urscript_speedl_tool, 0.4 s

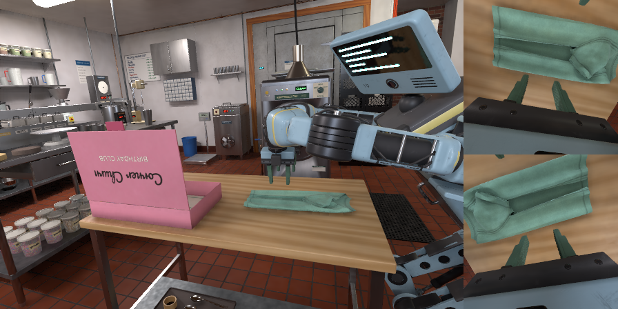R 199 323 1015, -5 99 -14, -94 0 34, 51. L 148 322 878, 5 99 13, 94 0 -34, 49. Base. Camera 436, -2 24 97, 100 7 0

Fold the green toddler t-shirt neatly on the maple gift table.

speedl(in_tool([0.004, 0.022, 0.013, 0.00, 0.00, 0.00]), a=5) # right
rq_move(138) # right
speedl(in_tool([0.001, -0.021, 0.013, 0.00, 0.00, 0.00]), a=5) # left
rq_move(142) # left
set_base([0.000, -0.001, 0.000])
